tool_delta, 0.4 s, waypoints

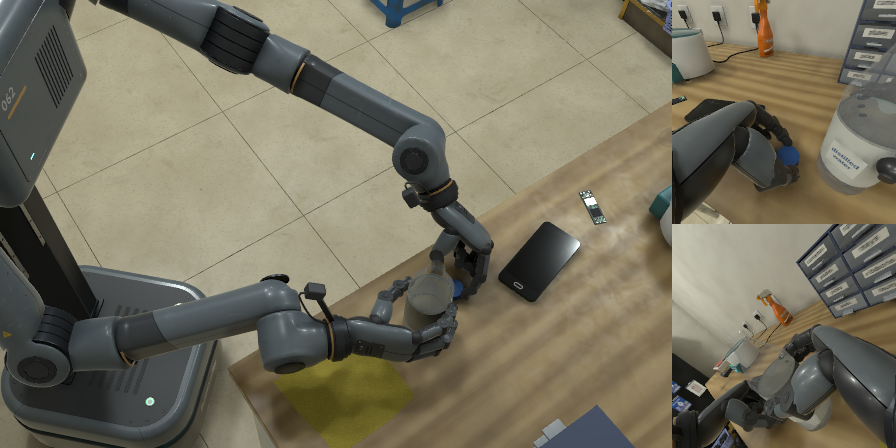R 142 1032 532, 63 20 75, 77 0 -64, 59, tips 17 9 124, 27 83 125, 6 84 125, -16 83 121. L 199 1106 597, -17 81 -56, -97 -4 24, 16, tips 17 -22 123, 25 -64 125, 6 -44 65, -13 -41 58. Camera 1121, 1 84 54, 100 -1 0

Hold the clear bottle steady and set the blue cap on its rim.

R500500500500500500485t502526496i499486499m500493499r500497500 L515501478500500500485t501488498i499511497m500499499r500499499
